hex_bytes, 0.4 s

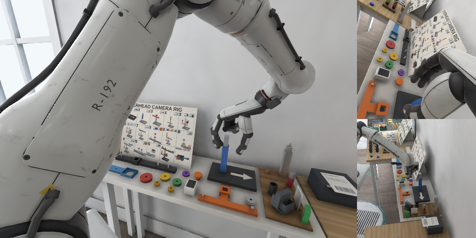R 190 279 532, -2 100 4, -79 -4 61, 53, tips 21 29 177, 34 104 178, 9 103 178, -14 57 94, -30 56 84. Camera 481, 0 31 95, 100 -1 0

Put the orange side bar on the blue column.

8BC778C6E85A81455B9C5800800800800800800800800800800800800800800800
